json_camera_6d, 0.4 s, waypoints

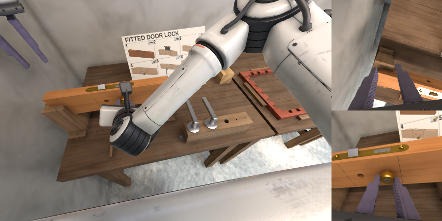R -158 -27 473, -35 -30 89, 92 6 38, 29. L -416 -158 395, 0 60 80, 80 -48 36, 38. Base. Head -10 53. Camera 519, 0 -60 -80
{"right": {"position": [-0.158, -0.027, 0.473], "rotation": [0.164, -0.954, -0.252, 0.922, 0.058, 0.384], "gripper": 0.029}, "left": {"position": [-0.416, -0.158, 0.395], "rotation": [-0.603, -0.638, 0.478, 0.798, -0.484, 0.360], "gripper": 0.038}, "base": [0.000, 0.000, 0.000], "head": [-0.168, 0.928]}

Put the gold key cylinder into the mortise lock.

{"right": {"position": [-0.160, -0.033, 0.478], "rotation": [0.165, -0.953, -0.255, 0.922, 0.058, 0.383], "gripper": 0.000}, "left": {"position": [-0.416, -0.158, 0.394], "rotation": [-0.603, -0.638, 0.478, 0.798, -0.484, 0.360], "gripper": 0.038}, "base": [0.000, 0.000, 0.000], "head": [-0.167, 0.927]}
